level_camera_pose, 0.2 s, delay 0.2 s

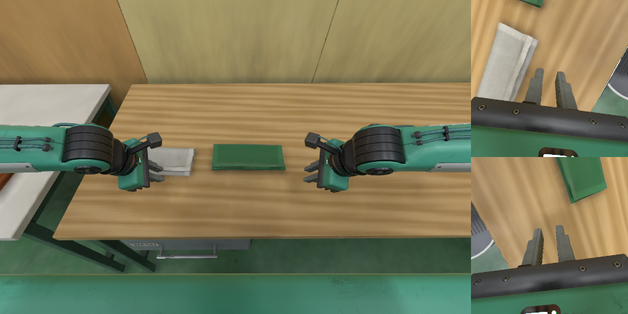R 200 475 309, -25 91 34, 22 -29 93, 19. L -211 476 310, 25 91 33, 21 29 -93, 19. Base. Head 0 52. Camera 1435, 0 79 61, 100 0 0
R550619327475591534522471593019 L447619328525591533521529407019 B500500500 E500500

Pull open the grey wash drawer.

L447619328525591533521528407019 B397557500
